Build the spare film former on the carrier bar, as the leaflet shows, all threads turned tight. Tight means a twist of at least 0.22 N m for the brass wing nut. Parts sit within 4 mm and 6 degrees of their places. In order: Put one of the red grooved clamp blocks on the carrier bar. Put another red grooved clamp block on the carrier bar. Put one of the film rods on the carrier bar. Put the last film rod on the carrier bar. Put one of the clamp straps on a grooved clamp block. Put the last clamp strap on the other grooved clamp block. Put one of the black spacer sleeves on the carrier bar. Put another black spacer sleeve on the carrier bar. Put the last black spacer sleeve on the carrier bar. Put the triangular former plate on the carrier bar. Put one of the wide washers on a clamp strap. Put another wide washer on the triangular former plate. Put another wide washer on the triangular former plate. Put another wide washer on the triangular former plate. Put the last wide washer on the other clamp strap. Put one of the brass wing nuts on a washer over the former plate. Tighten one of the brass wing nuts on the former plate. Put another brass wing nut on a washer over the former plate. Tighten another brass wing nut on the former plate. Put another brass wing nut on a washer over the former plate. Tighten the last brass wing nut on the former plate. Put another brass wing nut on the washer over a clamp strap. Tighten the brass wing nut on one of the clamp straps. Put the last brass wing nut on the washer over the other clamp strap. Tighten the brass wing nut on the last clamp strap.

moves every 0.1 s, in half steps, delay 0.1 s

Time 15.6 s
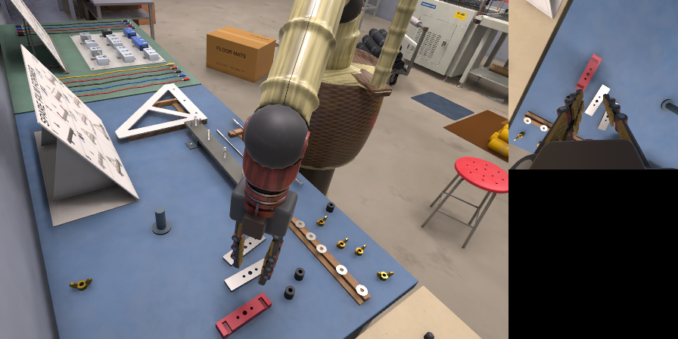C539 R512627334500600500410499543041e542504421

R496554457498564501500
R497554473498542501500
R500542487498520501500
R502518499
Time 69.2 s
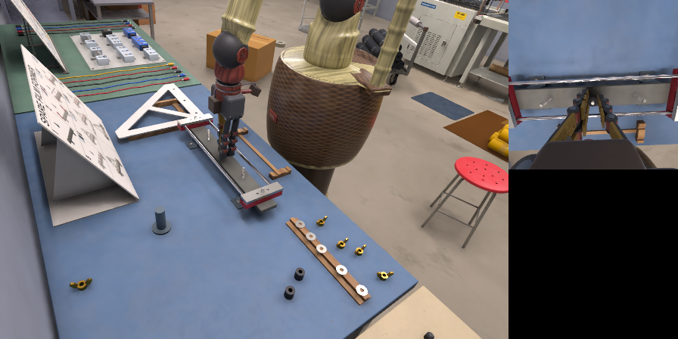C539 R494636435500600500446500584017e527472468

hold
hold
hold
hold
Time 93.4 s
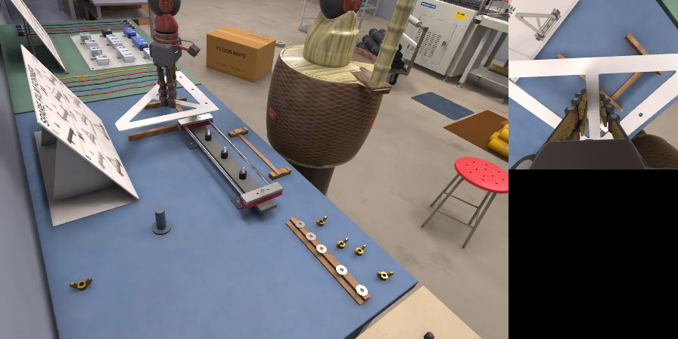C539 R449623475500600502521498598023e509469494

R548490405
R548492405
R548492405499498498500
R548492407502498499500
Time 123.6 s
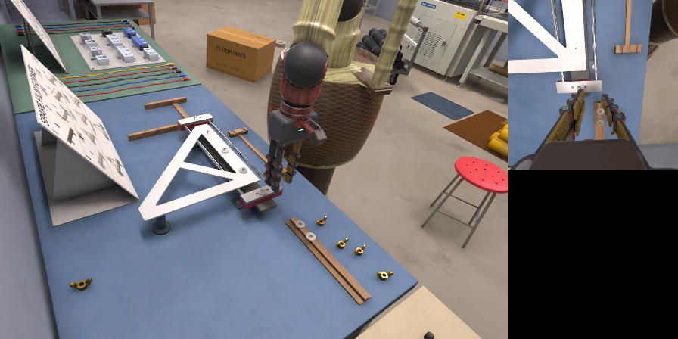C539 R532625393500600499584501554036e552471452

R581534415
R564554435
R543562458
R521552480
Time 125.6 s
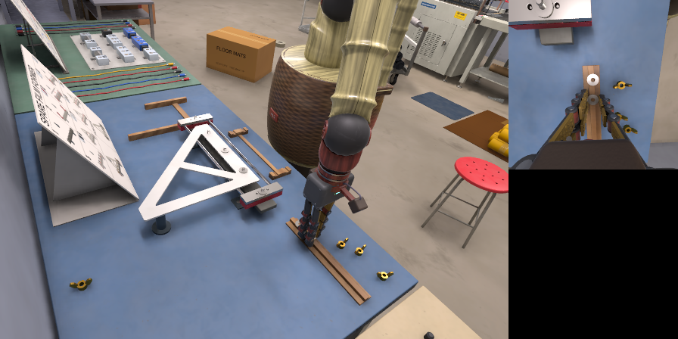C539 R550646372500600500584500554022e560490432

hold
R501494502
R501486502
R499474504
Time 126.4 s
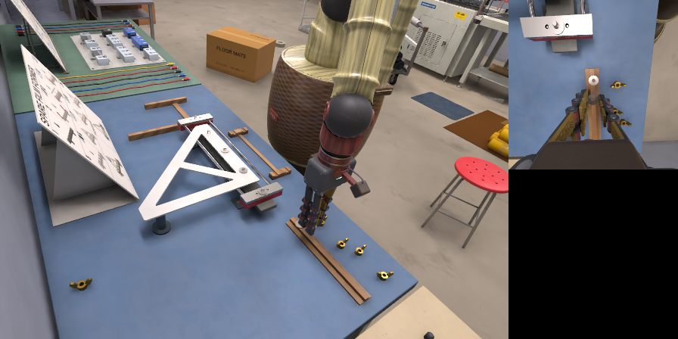C539 R548635375500600499584501554021e560483437

R434434578
R422456593
R417476603
R415488603
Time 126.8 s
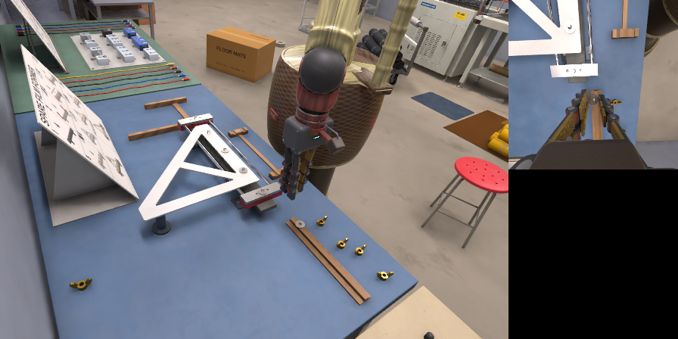C539 R535624391500600499584500554021e554471450

R413496604501500502490
R414498606
R414498606
R414496606503500501500
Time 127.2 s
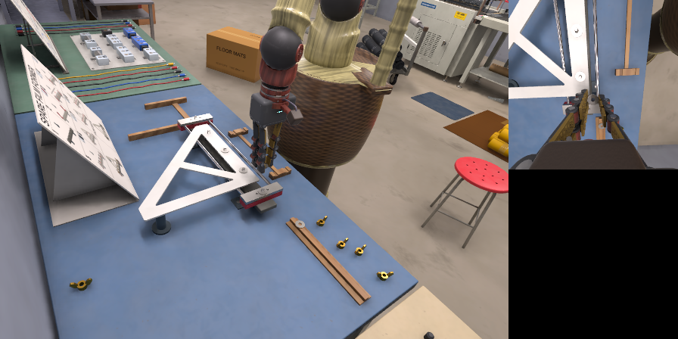C539 R518623411500600498584501554021e545466461

R412498607
R411498605
R413500604
R415502603
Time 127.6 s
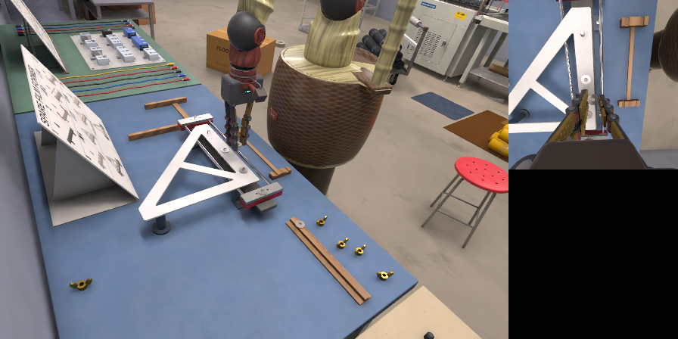C539 R500623432501600498584500554021e536464472

R420506598
R427508589
R444514570
R458516550
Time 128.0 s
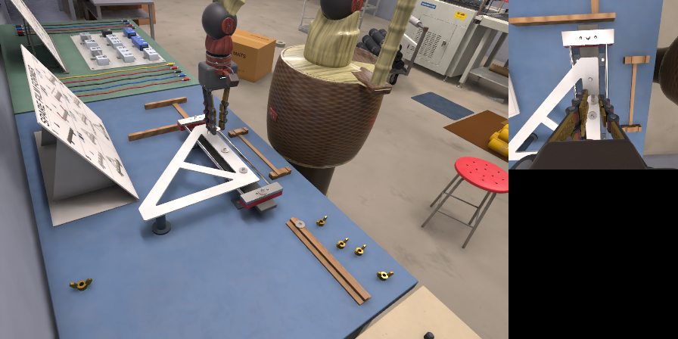C539 R485625451501600498584500554021e527464481

R477516531
R489512517
R496506508
hold
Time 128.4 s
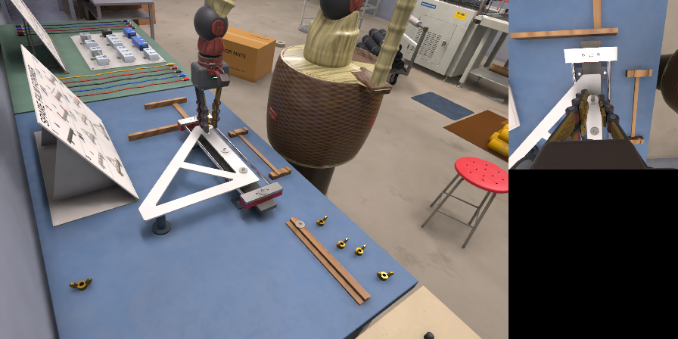C539 R480628456500600500584500554021e523467483

hold
hold
R501502504
R501506504497500499500
R501508504
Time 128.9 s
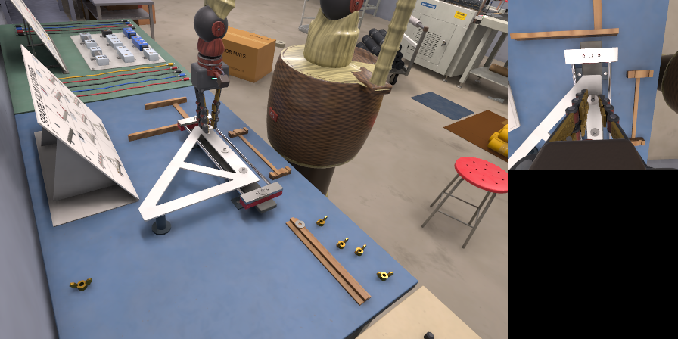C539 R480629456500600500584500554021e522467483

R501506504
R501506504
R501506502
hold
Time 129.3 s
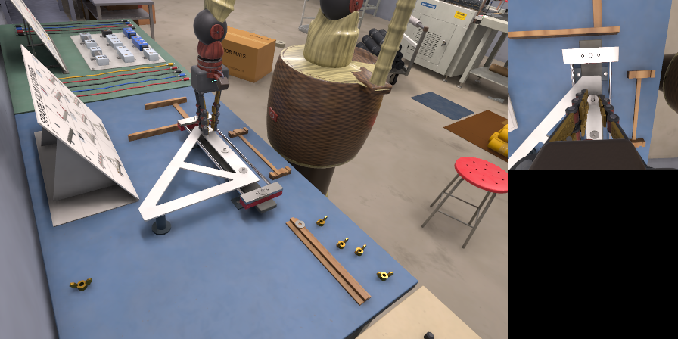C539 R480631456500600499584500554021e521468483

hold
hold
hold
R501500504
R501504504500500500511
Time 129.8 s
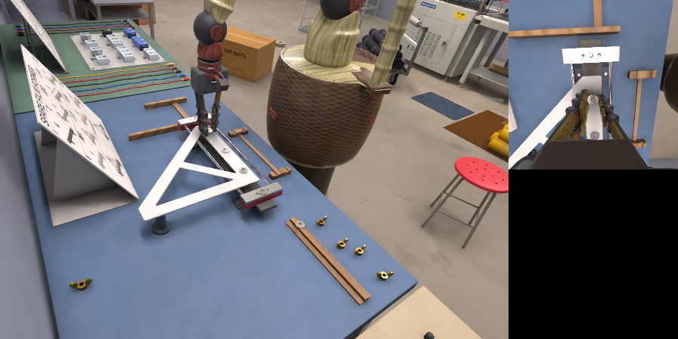C539 R480631456500600499584500554021e520469483

hold
R501500502
hold
hold
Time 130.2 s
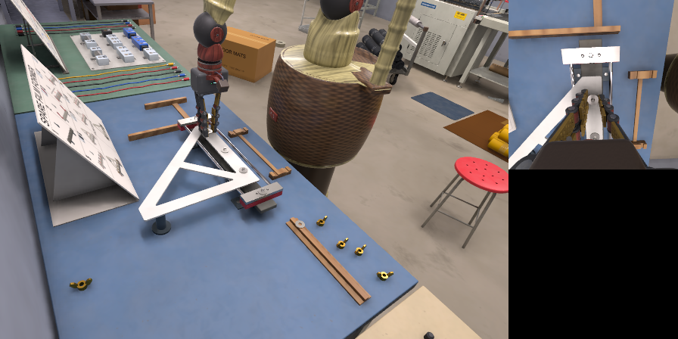C539 R480632456500600499584500554021e520469482

hold
hold
hold
R503496501500500500504
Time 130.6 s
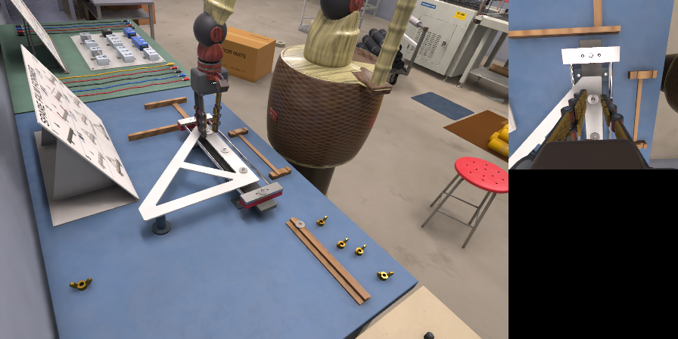C539 R480632456500600499584500554031e520469482

R508482497
R514468487
R539462459
R567470430
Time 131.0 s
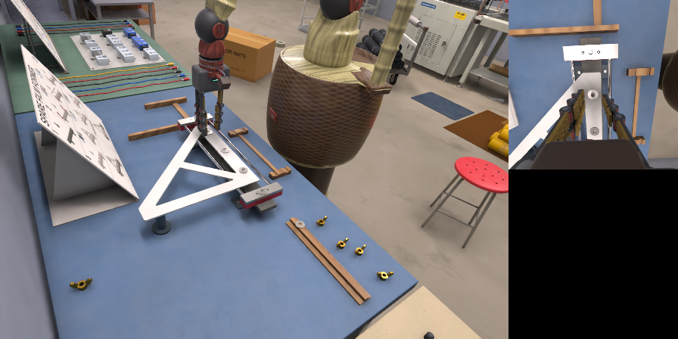C539 R482628454500600499584501554036e522467483

R585480409
R587490402
R589496402
R589498403
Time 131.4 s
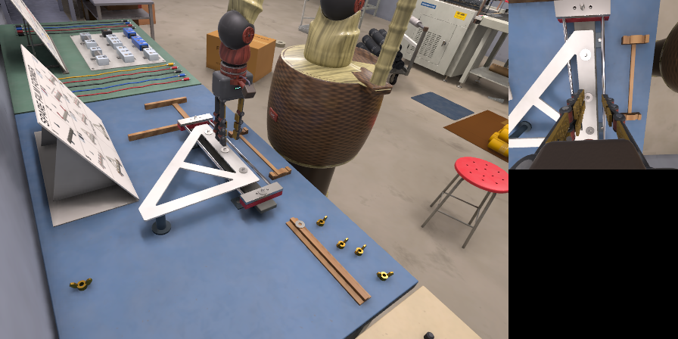C539 R498625436499600500584501554036e532465475

R589496403
R589496403
R591496401
R591498401
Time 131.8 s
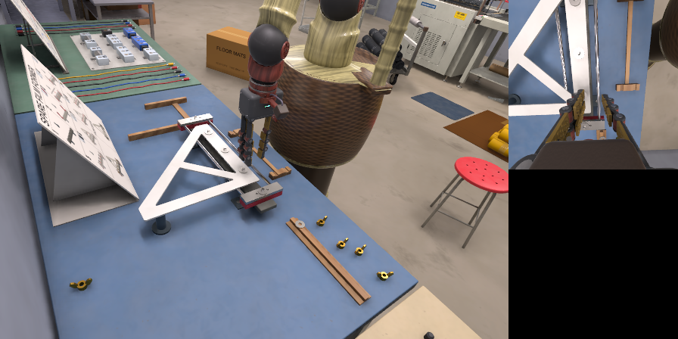C539 R515625415500600500584501554036e542466464

R591502401
R589506403
R586518405
R580534413
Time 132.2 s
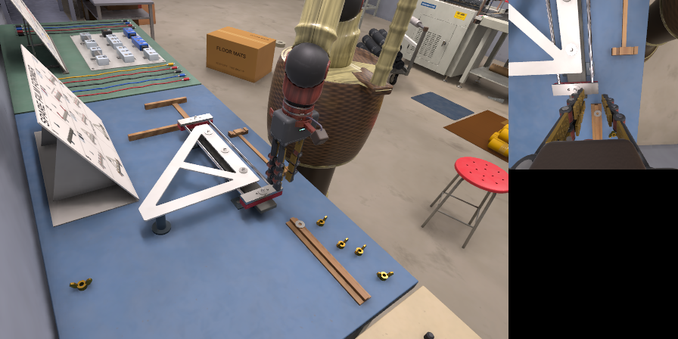C539 R533626395500600500584500554036e551470453

R562552434500500500500
R542560456
R522552478
R509538495
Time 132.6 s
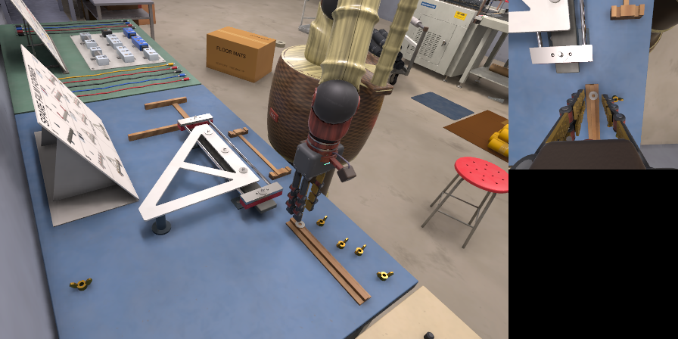C539 R544637382499600501584500554036e557479441

R501518502
hold
hold
hold
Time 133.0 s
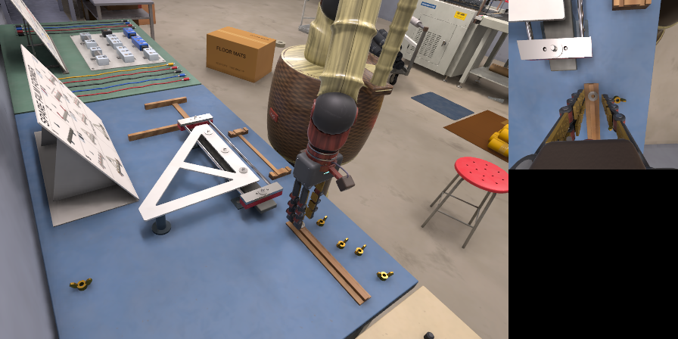C539 R545640382500600500584500554036e557483438

R501510502
R501522502
R501526504
R501516502497500499477
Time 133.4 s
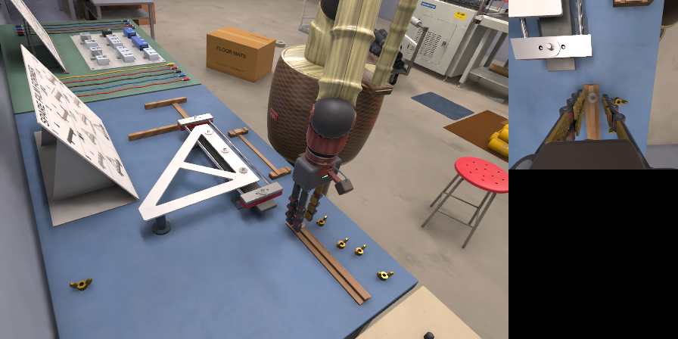C539 R545644382500600500584500554036e557485437

R501506504
hold
hold
hold
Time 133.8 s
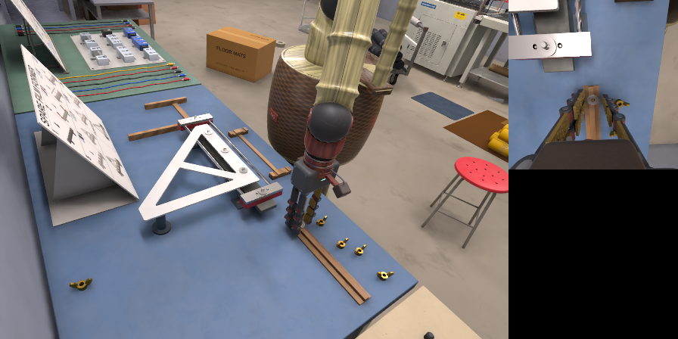C539 R545646382500600499584500554035e556487436

hold
hold
hold
hold
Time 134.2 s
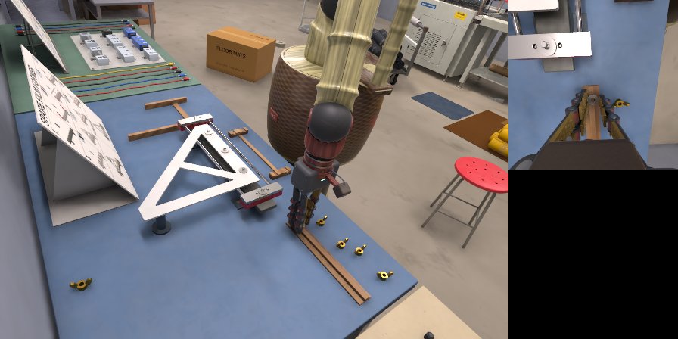C539 R545646382500600499584500554021e556487436

hold
R501494502
R501486502
R499474504
R493452511
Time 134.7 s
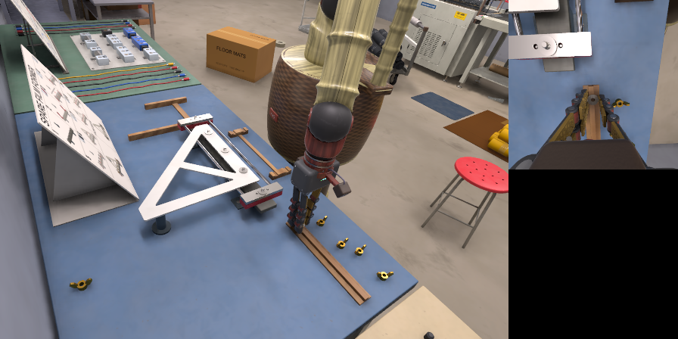C539 R545645382500600499584500554021e556486436

R486430520
R471416538
R455418558
R436434579
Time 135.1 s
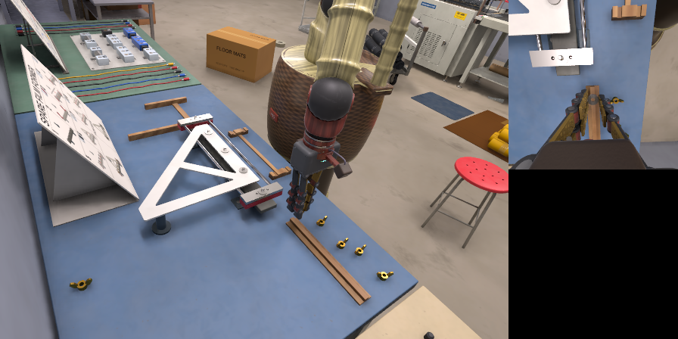C539 R542633385500600498584501554021e556477444

R426454591
R418476600
R417488603
R416496605
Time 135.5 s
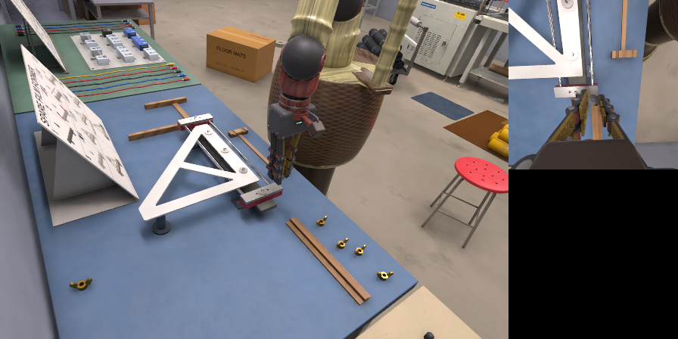C539 R528623402501600498584501554021e549467458

R416496605
R416498605
R416498605
R416498605
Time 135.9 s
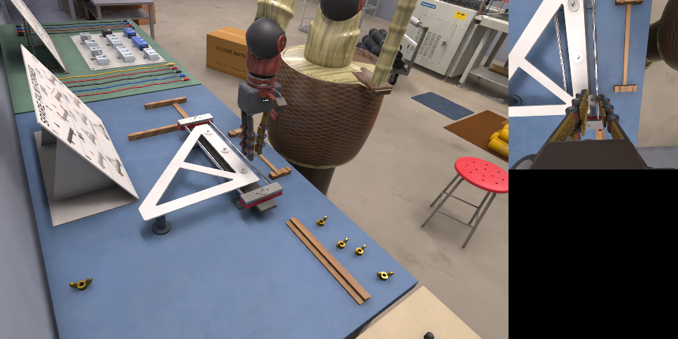C539 R511623423501600498584500554021e541464469

R413498604
R415498603
R416500605
R416500605
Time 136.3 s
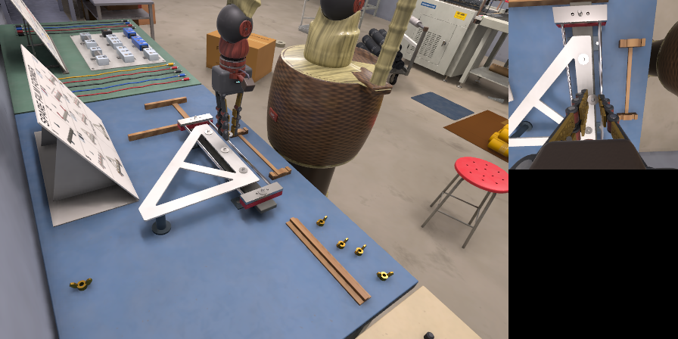C539 R494623444501600498584500554021e532463479

R417502603
R421506595
R430510586
R446514570
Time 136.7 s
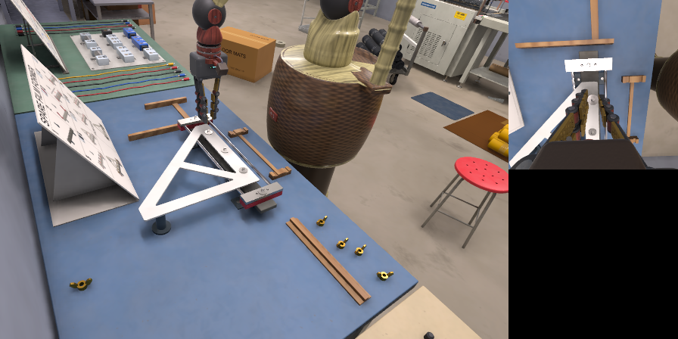C539 R477624464501600498584500554021e523464489

R460516550
R477516531
R489512517
R496506508
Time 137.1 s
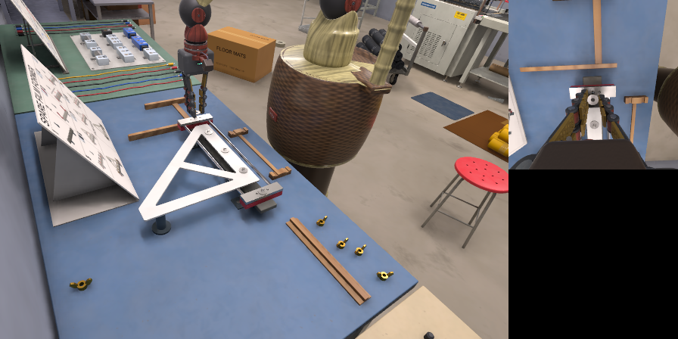C539 R468627475500600499584500554021e516467494

hold
hold
hold
R501502502
R501506502497502499500
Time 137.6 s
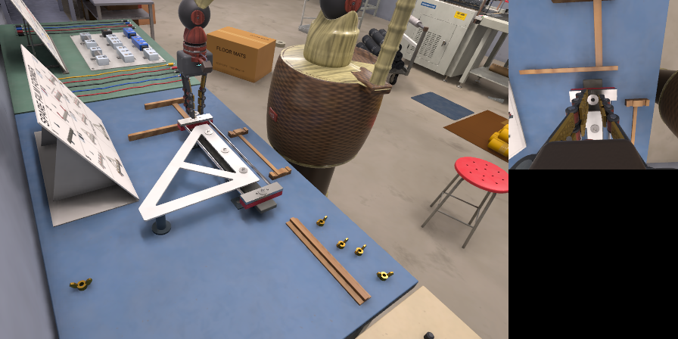C539 R468628475500600499584500554021e515468494

R503508501
R501506502
R501506502
R501506502
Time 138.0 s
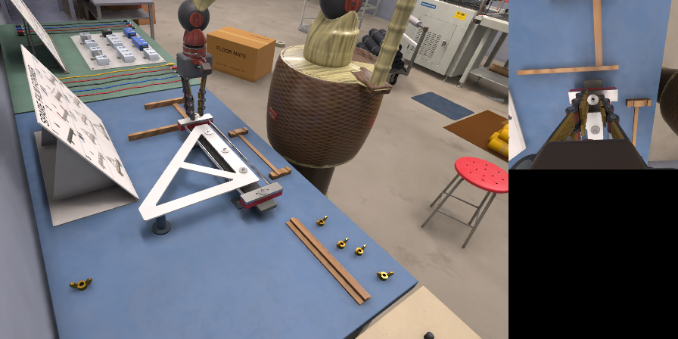C539 R468630475501600498584500553021e514469494

hold
hold
hold
hold
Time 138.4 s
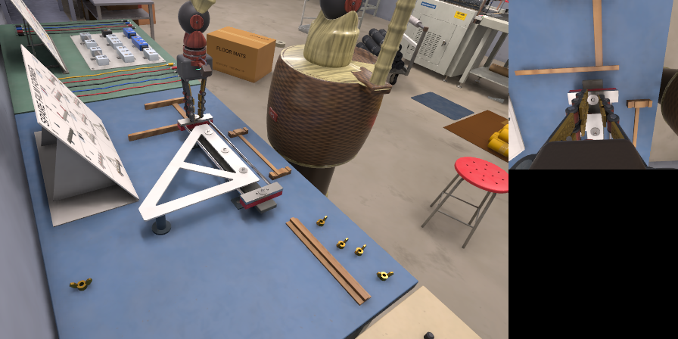C539 R468631475501600498584500553021e513470493

R501500502
R501504502500500500511
hold
hold
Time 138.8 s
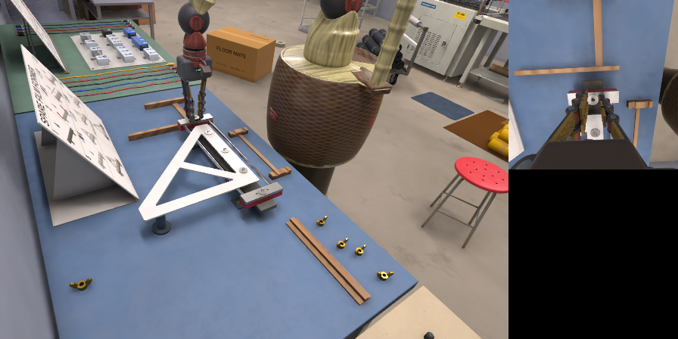C539 R468632475501600498584500553021e513470493

hold
hold
hold
R503496501498500501497
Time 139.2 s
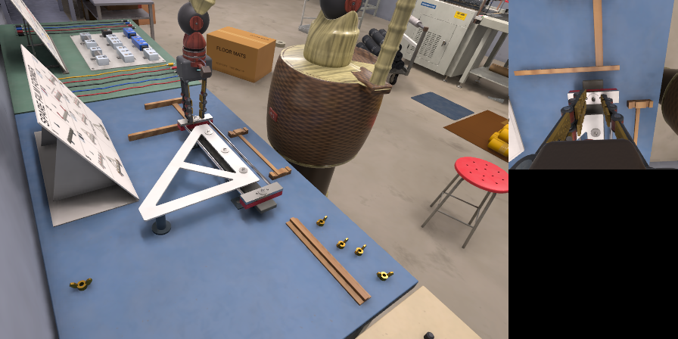C539 R468632475501600499585500553032e513470493

R509482497
R518468485500498500500
R546462456500496500500
R574470428500494500500
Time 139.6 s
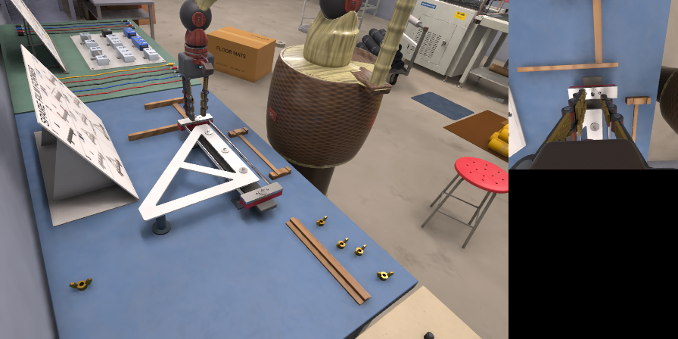C539 R470628473500600498584501554029e515468493

R594482410500488500500
R598490403499482498500
R599496402499476498500
R599498402499474498500
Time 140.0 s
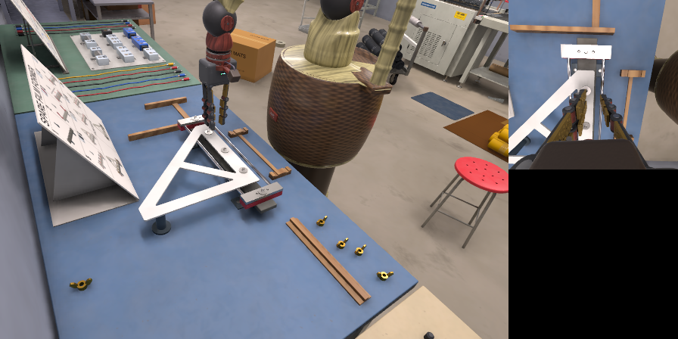C539 R488625454500600499579501562029e526464485

R600498404497472499503
R600496404497470499500
R600496404497468499500
R599498402497470499500
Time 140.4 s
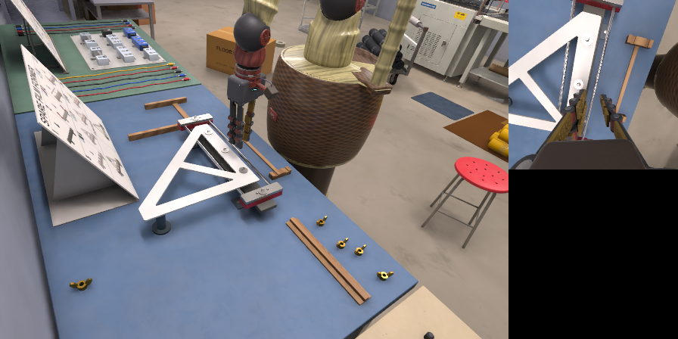C539 R507625434499600499565501576029e537463474

R599500402497470497500
R599498402499470496500
R599496402499470496500
R599498402497470499500
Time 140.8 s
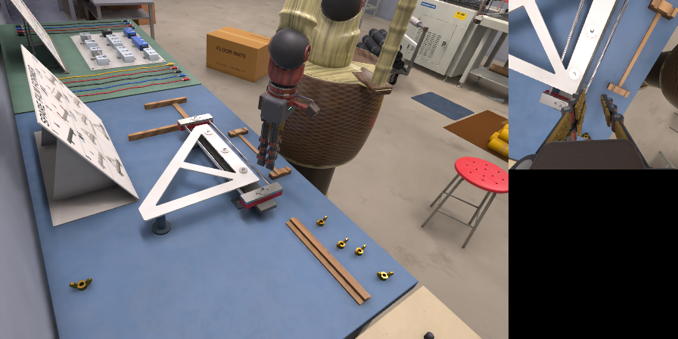C539 R527625414500600500548500588032e547465463

R599498402497470499500
R599498402497468499500
R599498402499468498500
R599498402499470498500
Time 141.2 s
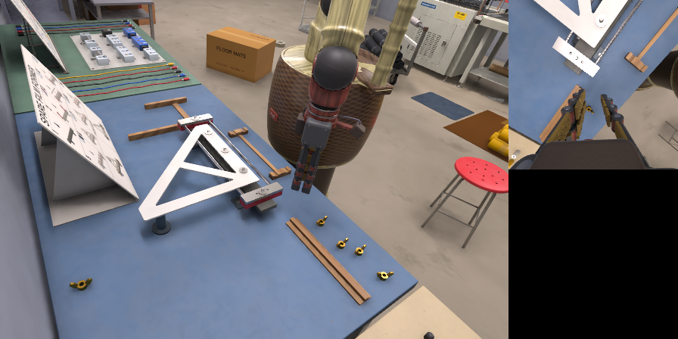C539 R546625394499600499528501596032e558469453

R599498402499470498500
R599496402497470499500
R598500403497470499500
R598502403499472498500
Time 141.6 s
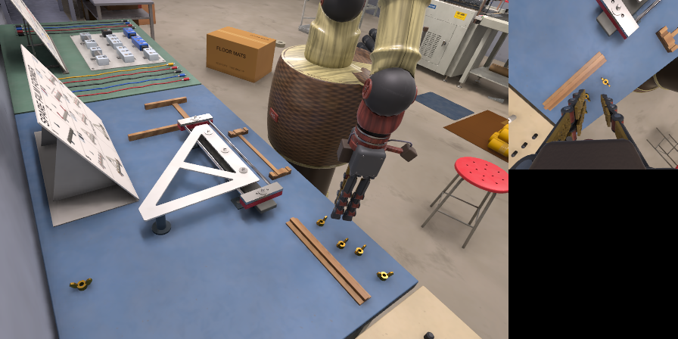C539 R566625374499600500508500600032e569475443

R596516405499476498500
R589532410499482498500
R571554431497488499500
R549564453497492499500
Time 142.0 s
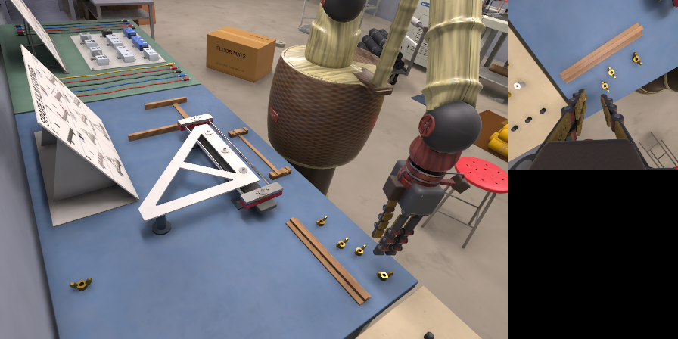C539 R584630355499600501493499600032e579485431

R524556479
R510538492
R503518501
hold
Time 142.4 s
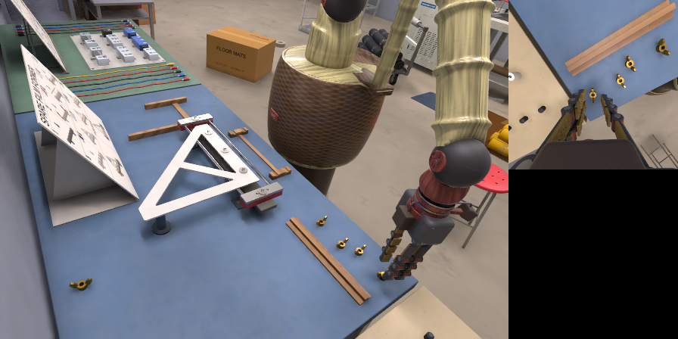C539 R589640350500600500490500600032e582496425

R501498502
hold
hold
hold
R501508504
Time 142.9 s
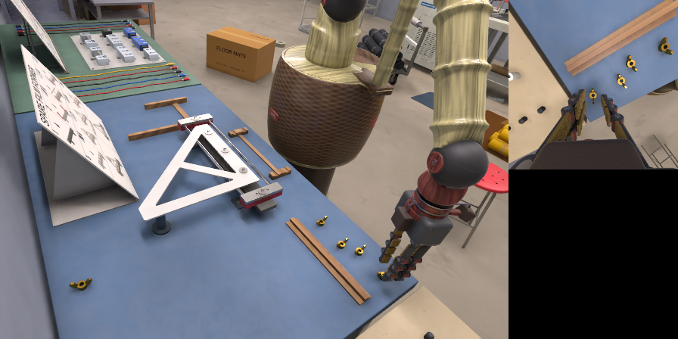C539 R589641350500600500490500600032e582497424

R501520504
R499528504
R501526502499498498500
R501518502
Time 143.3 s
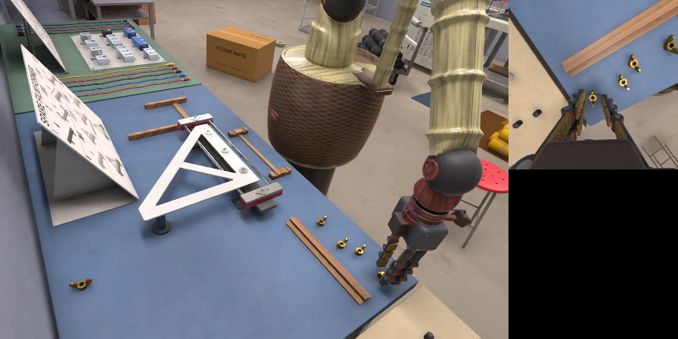C539 R589645350500600500490500600032e582499423

R501512504498500501476
R501504502498500501500
hold
hold
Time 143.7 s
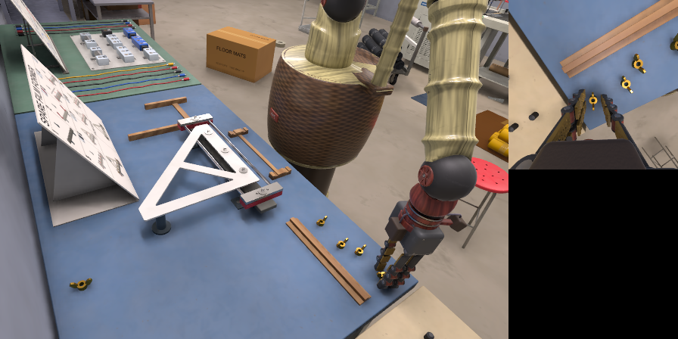C539 R589648350500600499490501599032e582501422

hold
hold
hold
hold
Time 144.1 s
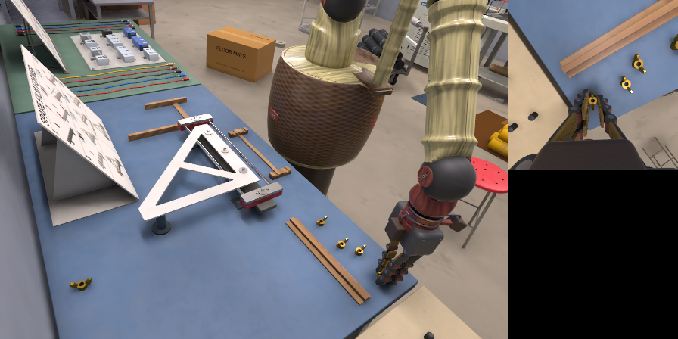C539 R589648350500600499490501599015e582502422

hold
hold
R501492504
R499476504
R498452505500496500500
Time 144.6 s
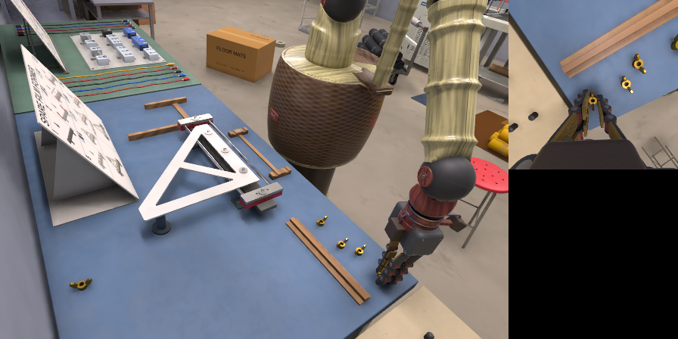C539 R589648350500600499490501599014e582502422

R488418513500484500500
R473394526500470500500
R451396547500448500500
R429416565503430501500
